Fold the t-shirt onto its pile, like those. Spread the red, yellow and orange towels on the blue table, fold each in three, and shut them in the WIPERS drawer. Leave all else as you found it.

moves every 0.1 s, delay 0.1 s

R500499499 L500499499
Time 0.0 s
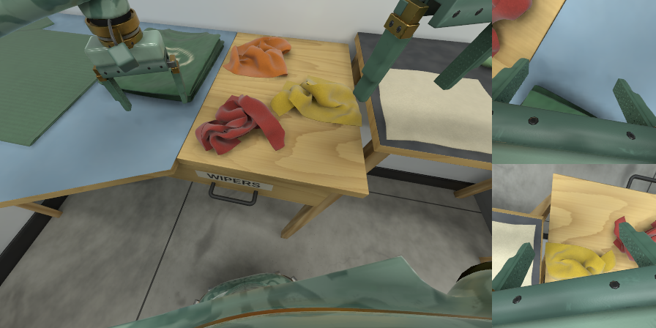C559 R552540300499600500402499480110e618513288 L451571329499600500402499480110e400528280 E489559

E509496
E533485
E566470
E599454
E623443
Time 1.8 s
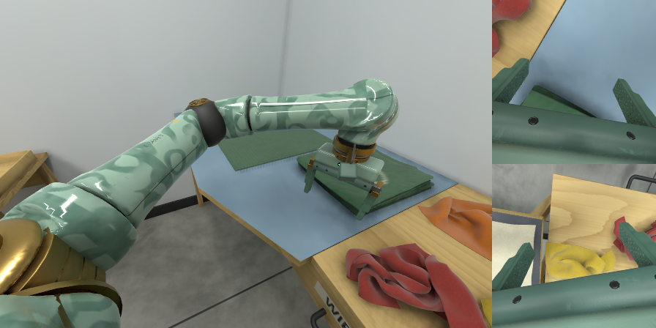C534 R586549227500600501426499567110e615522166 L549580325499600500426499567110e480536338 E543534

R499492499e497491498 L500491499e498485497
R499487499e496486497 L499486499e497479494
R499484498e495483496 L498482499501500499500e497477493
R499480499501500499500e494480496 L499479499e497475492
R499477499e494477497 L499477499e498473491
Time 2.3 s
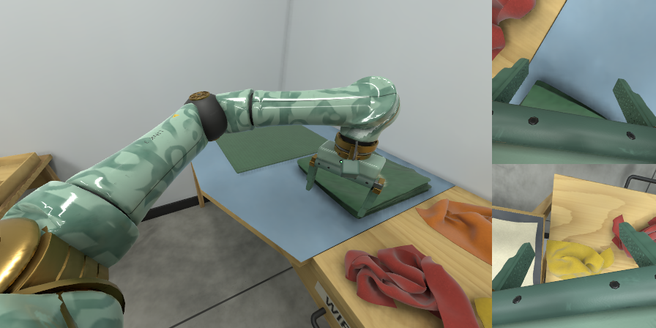C534 R587548228500600501426499567110e615521167 L551579327500600501426499567110e481533337 E543534

R499474499e493474496 L500473500e498470490
R499475499e493474496 L499475500e498473491
R500478499e494477497 L499478499e499477492
R500482500e495480497 L500482499e499480492
R500480500e495477497 L500480500e499478492
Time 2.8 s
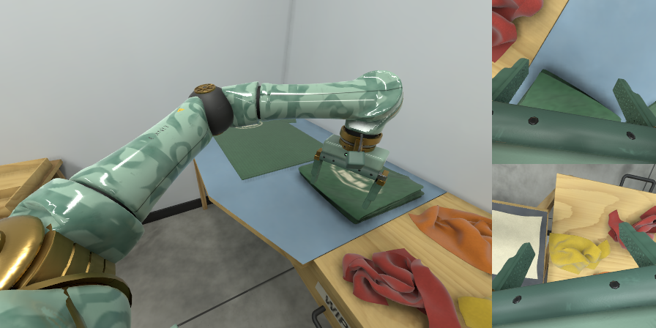C534 R591547233500600501426499567110e615519170 L555577331500600501426500567110e484530337 E543534

R499477499e494475497 L499478500e499476491
R499477499e494475497 L499477499e499476491
R500476500e494474497 L499476499e499476491
R500476500e494474497 L500476500e500476492
R499478499e495477497 L500478500e500478492
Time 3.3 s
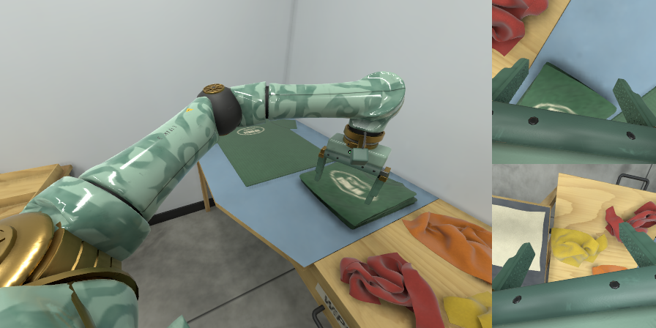C534 R595547237500600501426499567110e616519172 L559578336500600501426500567110e487530337 E543534

R499480500e495478498 L499480500e500480493
R500481500e496479498 L499481500e500481493
R500479500e495478498 L500480500e500479493
R500480499e496479498 L500480500e500480493
R499480499e496479498 L499479499e500481493
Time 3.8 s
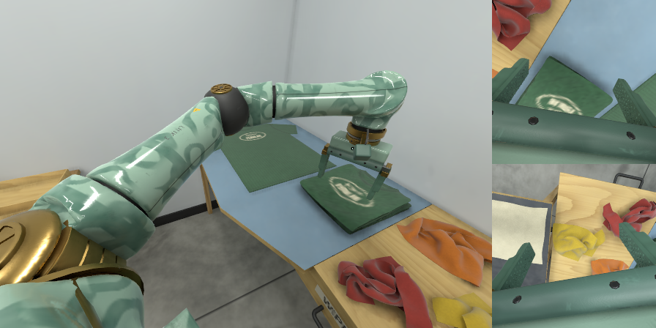C534 R598547241500600501426499567110e617518175 L562578339500600501426500567110e491529336 E543534

R500478500e495476498 L500478499e501479493
R500481500e496478498 L500481500e501481493
R500480500e496478499 L499480500e501481494
R500478500e496476499 L500478500e501479493
R499478499e496476499 L500479499e501479493
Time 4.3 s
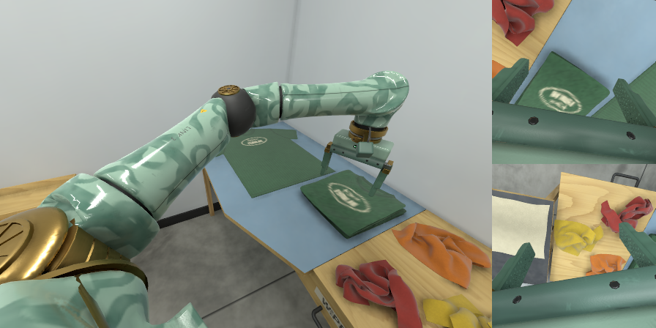C534 R602548244500600501426499567110e618517177 L565579343500600501426500567110e494530336 E543534

R499479499e496476499 L499479500500500500500e501480494
R500478500500500500500e496475499 L499477500e501479494
R500477500e496475499 L500477500e501479494
R500477500e496475499 L500477500e502478494
R500478500e496476499 L500479500e502480494
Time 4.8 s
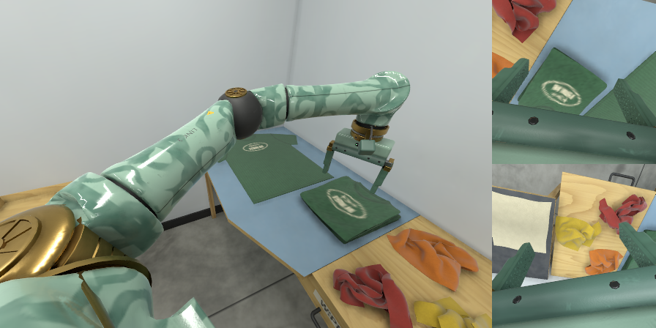C534 R604549247500600501426499567110e618516179 L568579345500600500426500567110e497531335 E543534

R500480500500500500500e497478500 L500481500e502482495
R500482500e498479499 L499483500e501483496
R500486500e498481499 L499486500500500500500e501485496
R500491500e499487499 L500491499e501491497
R500495500e499493500 L500495499
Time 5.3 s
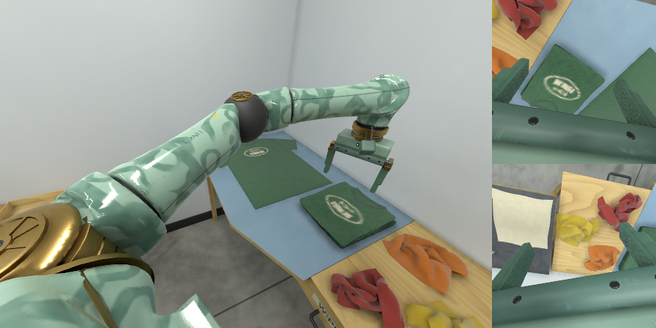C534 R606550249500600501426499567110e618516180 L570581348500600500426500567110e500533335 E543534

L500497500500500500500
hold
hold
hold
hold
E507502
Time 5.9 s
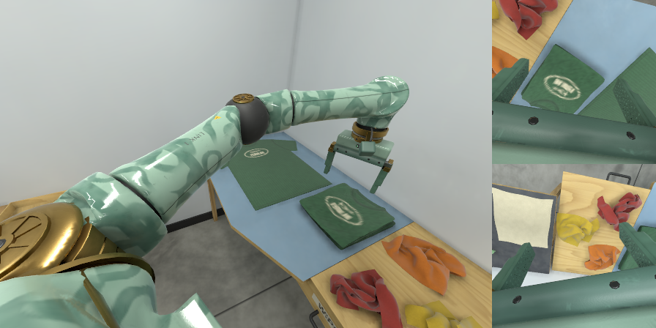C534 R607551250500600501426499567110e619516180 L570582348500600500426500567110e500533335 E543534

E529506
E561513
E593520
E613524
E616525
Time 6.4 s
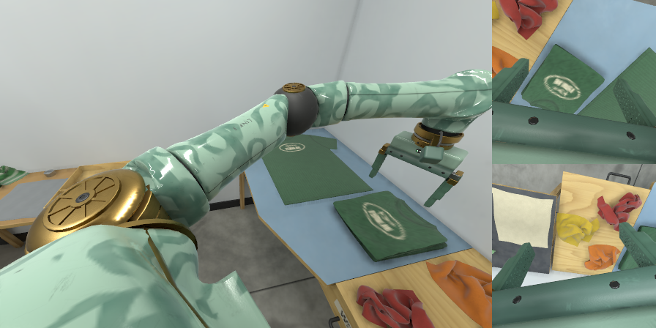C538 R608549221500600501447499585110e601515151 L600580325500600500446500584110e528532331 E558538

E599521
E567515
hold
hold
hold
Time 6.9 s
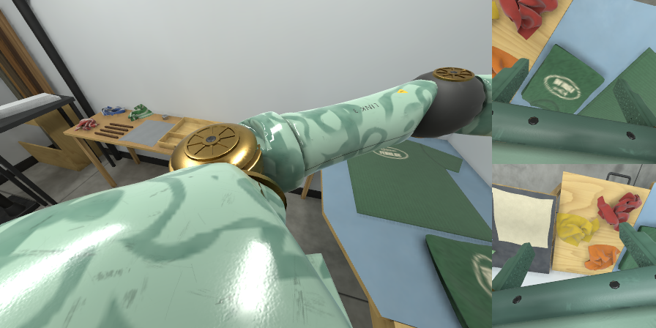C543 R596547178501600501486499599110e561513118 L631579277500600500486500599110e568530312 E583543

hold
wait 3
E491502
E470507
E441514
E409522
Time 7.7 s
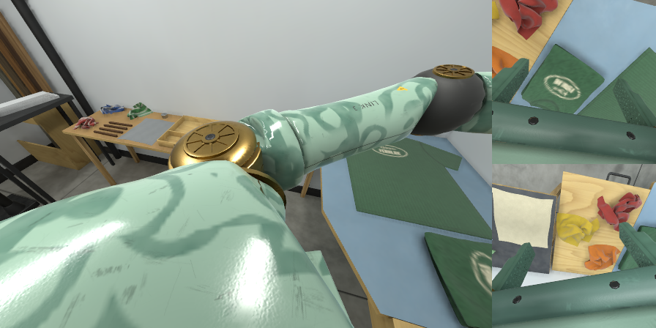C544 R597547181501600501483499599110e564512119 L629578281500600500483500599110e566530314 E581544

E381529
E359534
E346537
E343538
E348536
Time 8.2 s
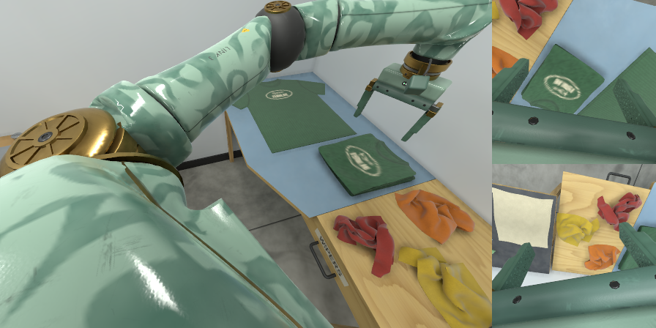C552 R607544248500600501429499570110e616509179 L575575348500600500428500570110e504527337 E545552

E364533
E387527
E417520
E451512
hold
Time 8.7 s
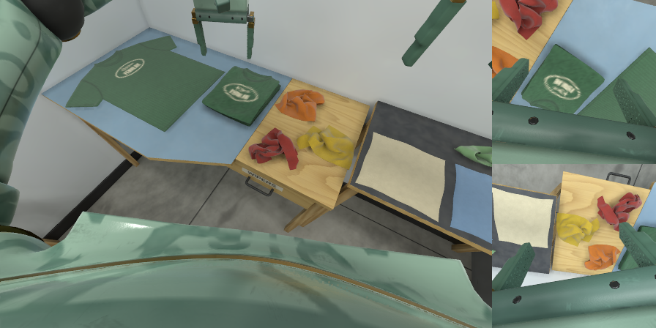C562 R571541315499600501400499507110e623506268 L482572370500600500400500507110e435524317 E505562

hold
hold
hold
hold
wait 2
B500503499
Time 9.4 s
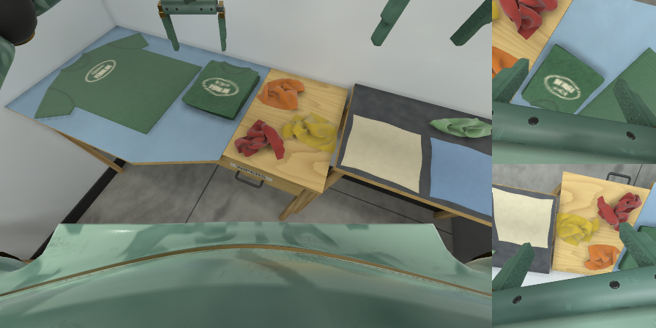C563 R564541321499600501400499499110e620506278 L471572369500600500400500499110e428524311 E500563

B501507498
B502512496
B502518494
B502524492
B503528491
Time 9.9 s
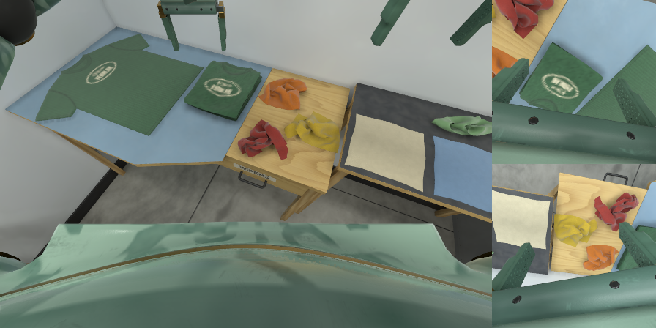C563 R564541321499600501400499499110e621506278 L471572369499600500400499499110e429524311 E500563

B504533489
B505538487
B505542486
B506546485
L499500499 B506550484
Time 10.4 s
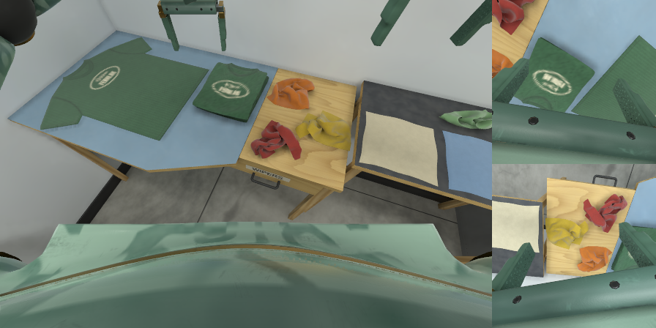C563 R564541321499600501400499499110e622506278 L471572369499600500400499499110e430524311 E500563

B507554482
B507557481
B507560481
B508562480
B508564479
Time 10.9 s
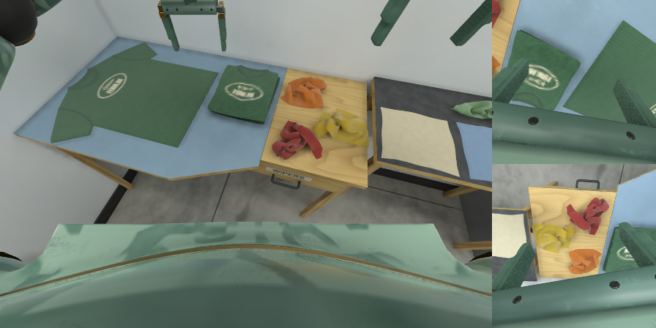C563 R564541321499600501400499499110e623506279 L471572369499600500400499499110e431524311 E500563

B508566478
B509567478
B509567478
B509568478
B509568478
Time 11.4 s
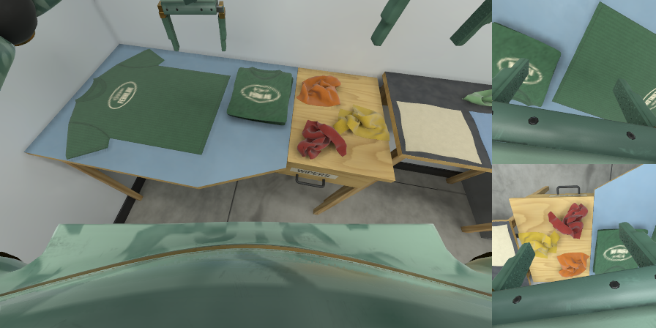C563 R564541321499600501400499499110e623506279 L471572369500600500400500499110e431524310 E500563

B509567478
B508566478
B508565478
B508563479
B508561480
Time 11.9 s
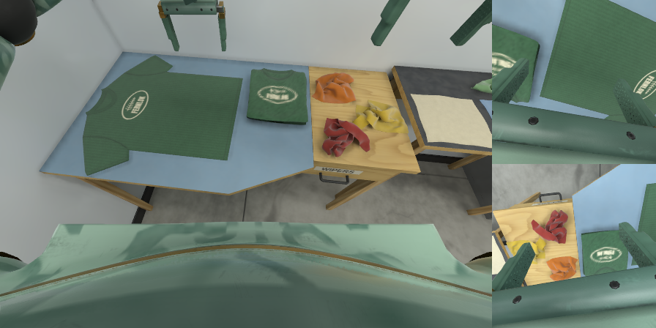C563 R564541321499600501400499499110e623506279 L471572369500600500400500499110e431524311 E500563

B507558481
B507556482
B506552484
B506548485
B506544485
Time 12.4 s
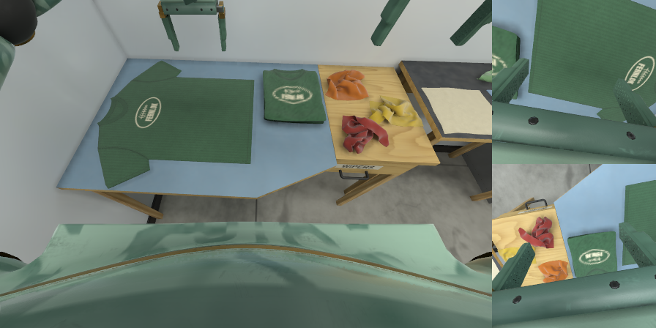C563 R564541321499600501400499499110e622506278 L471572369500600500400500499110e431524311 E500563

B505540486
B504535489
B503530490
B503526492
B503521493
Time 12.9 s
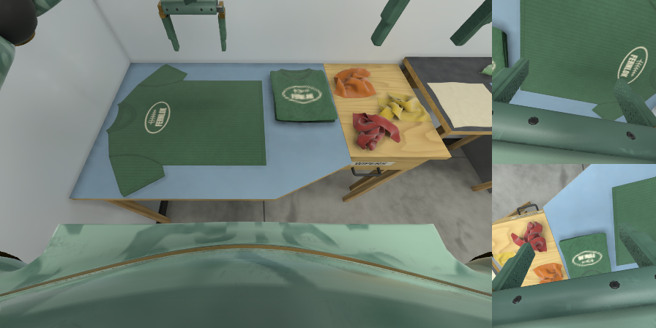C563 R564541321499600501400499499110e621506278 L471572369500600500400500499110e430524311 E500563

B502515495
B501510497
hold
hold
hold
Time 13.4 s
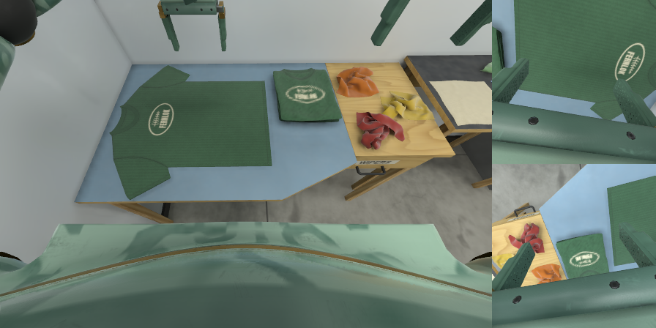C563 R564541321499600501400499499110e620506278 L471572369500600500400500499110e428524311 E500563

hold
hold
hold
hold
hold
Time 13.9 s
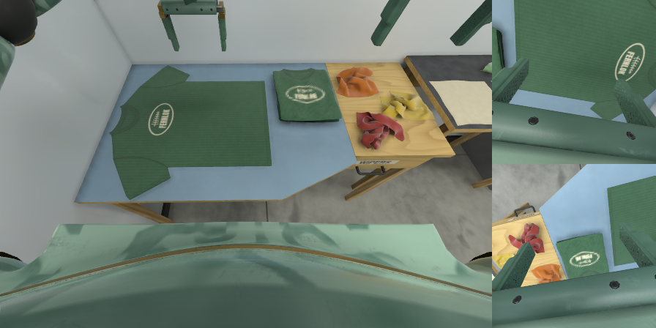C563 R564541321499600501400499499110e620506278 L471572369500600500400500499110e428524311 E500563

E505495
E525479
E550458
E566445
E561449
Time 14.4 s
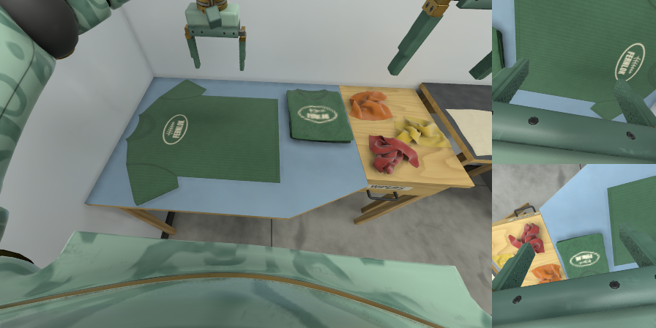C557 R574543311499600501401499511110e624508262 L487574370500600500401500511110e438525318 E507557

hold
hold
hold
hold
hold
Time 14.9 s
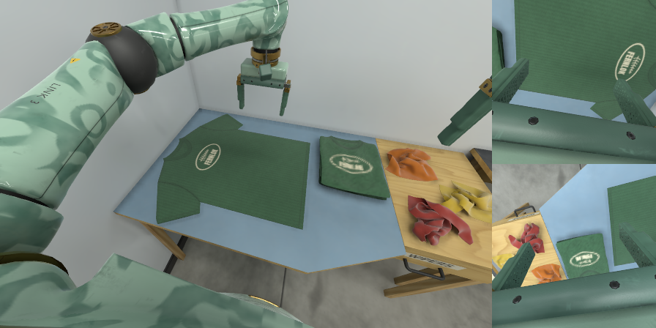C549 R587545295500600501404499528110e628510238 L511577368500600500404500528110e454528326 E517549

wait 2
R500501500 L500501500
R500506500e500506500 L500506500e500508501
R500514500e501513501 L500514500e499517503
R500521500e502519501 L500522500e498523504
R500525501e502521501 L500525500e497524504
R500524500e502523502 L499525500e497524505
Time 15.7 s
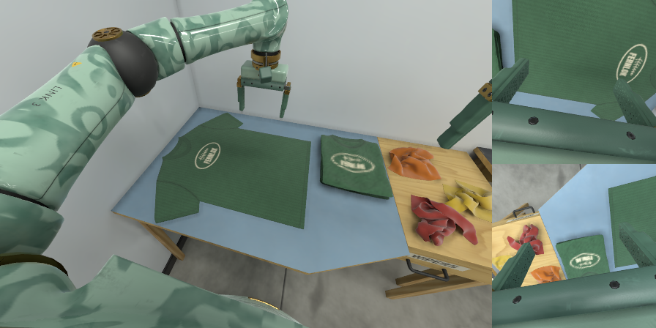C549 R587546295500600501404499528110e628511237 L511578367500600500404500528110e453530326 E517549

R500521499e502523502 L499521500e497522505
R499521499e502522502 L500521499e498521505
R499521499e502522503 L500520499e498521505
R500520500e502521503 L500519500e498519505
R500519499e502521502 L499519500e497518505
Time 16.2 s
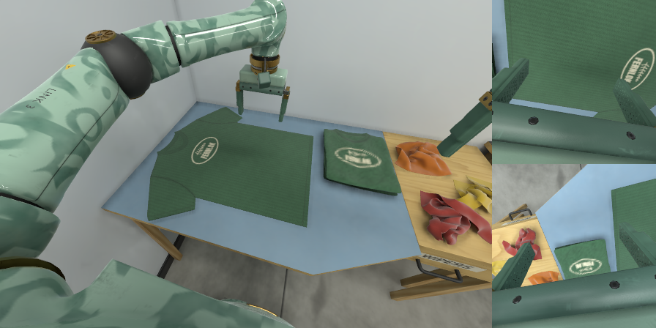C549 R586547292500600501404499528110e628511236 L510579364499600500404499528110e450530326 E517549

R500515499e502520502 L499515499e497516505
R499508498e501514502 L500507499e498510503
hold
L499499498
hold
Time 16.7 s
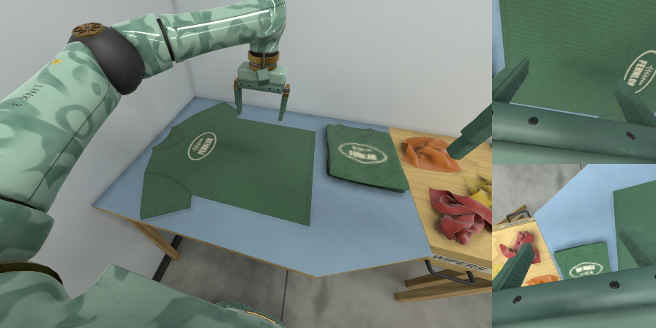C549 R585545289500600501404499529110e628511233 L509576362500600500404500528110e448528325 E517549

hold
hold
R498504503500503500460 L494503501500503501460
R496509506500506500460 L487505502499506501460
R493515510500509500460 L479508504499509502460
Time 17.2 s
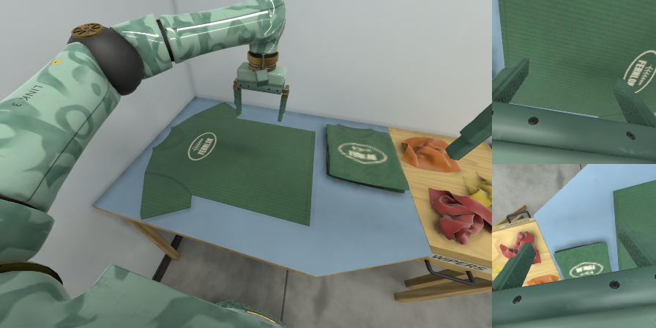C549 R584546289500600501405499530093e628511234 L508577362499600500405499530106e447528325 E517549

R491519514500512500480 L474511505499512503476
R490523516500515500500 L469513506498514503500
R489525517500516500500 L466514506498516503500
R488526518501516500500 L465515506498516504500
R488526518501516500500 L465515506498516504500
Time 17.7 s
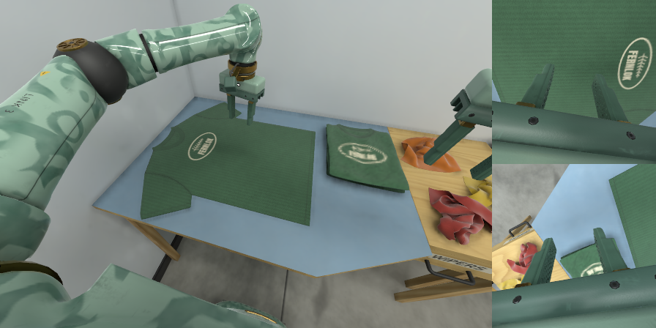C549 R580557297500600500414500552050e626516243 L494583365494600498414496551051e438533325 E517549

R489526518500516500500 L465514506498516504500
R489526518500517500500 L465514506498517504500
R489526517501517500500 L465515506498517504500
R489525517501516500500 L464515506498516504500
R489525518501516500500 L465514506498516504500
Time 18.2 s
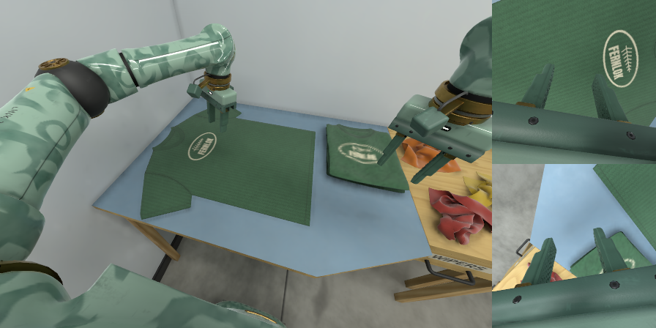C549 R574571307500600500435500576050e623523254 L475591368487599497435493576051e427540324 E517549

R489526518501516500500 L465514506498516504500
R489526518501517500500 L464515506498516504500
R489525518501517500500 L465514507498516504500
R488525518500516500500 L465515506498516504500
R489526518501516500500 L465515506498517504500
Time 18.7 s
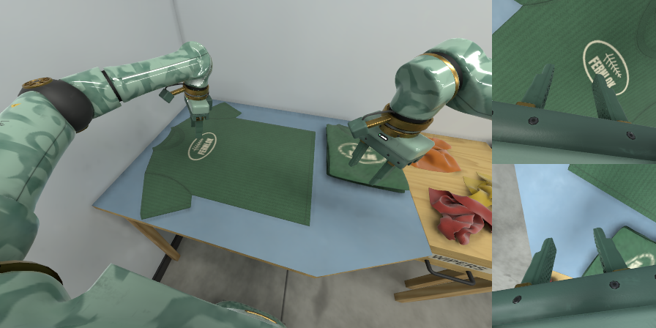C549 R568585317500600500462500592050e617532264 L456599372479598498461493592051e417546321 E517549

R489526518501516499500 L465514506499517504500
R489526518501516499500 L465514506499516504500
R488526517501516500500 L465515506498516504500
R489525518501517500500 L465515506498516504500
R489525518501517500500 L464514506498517504500
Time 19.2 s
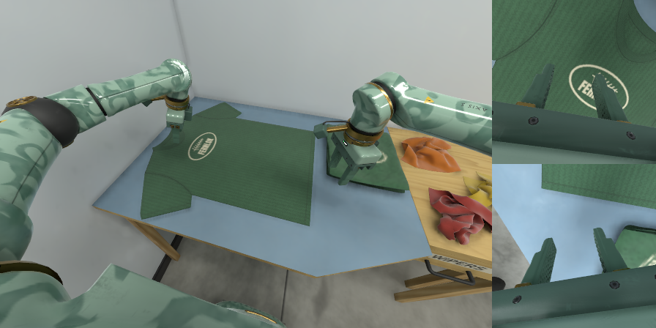C549 R561600327500600500491500600050e609541273 L437607375473596502492495600051e409552317 E517549

R489525518501516500500 L465514506498516503500
R490523516501514500500 L468513506499515503500
R491520515501513500500 L472511505499514503500
R493516511501510500500 L478509503499511503500
R495511508501507500500 L484506502500507502500
